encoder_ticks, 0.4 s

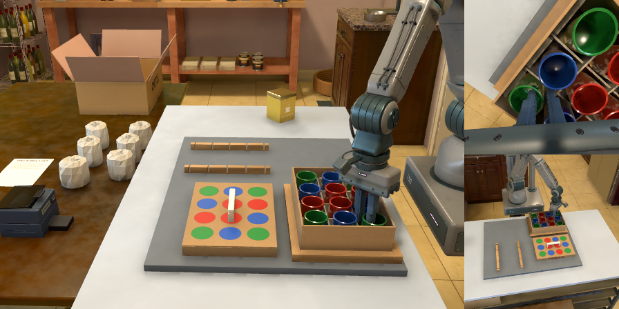R joints -17 20 26 122 -9 40 3, 371 261 83, -3 3 -100, 70 -71 -4, 14. Torso joints 572. Base. Camera 613 1116 632, 3 -90 -43, -100 -4 0
1860,2272,2341,3439,1942,2507,2085,14,572,0,0,2048

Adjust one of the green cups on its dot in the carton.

1861,2270,2341,3440,1943,2508,2084,8,572,0,0,2048
